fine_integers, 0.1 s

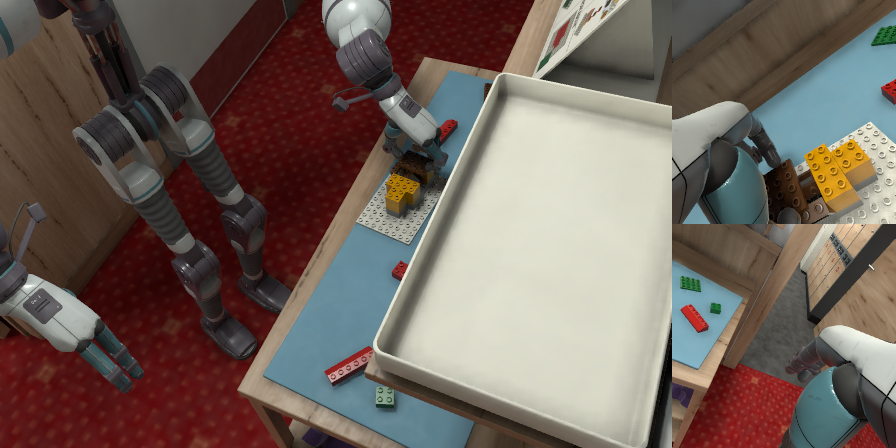R 427 -436 248, 1 1 -100, 100 1 1, 119, tips 21 -14 152, 30 130 154, 6 130 155. L 533 252 85, 1 -1 -100, -99 -11 0, 33, tips 23 -21 137, 23 -95 140, 8 -54 87. Base. Camera 1047 -470 1096, -44 40 -80, 78 62 -12
42692,-43599,24848,22071,22339,142,11900,2135,-1351,15194,2992,12960,15360,577,13027,15451,53259,25224,8549,23417,-20934,117,3299,2305,-2107,13741,2347,-9451,13981,849,-5441,8657,0,0,0

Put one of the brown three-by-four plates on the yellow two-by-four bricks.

42795,-43553,24840,22072,22342,130,11900,2126,-1344,15195,2996,12954,15362,572,13023,15453,53253,25269,7888,23416,-20950,86,1782,2353,-2498,13769,2386,-9027,13947,851,-5444,8675,-2,-4,-2
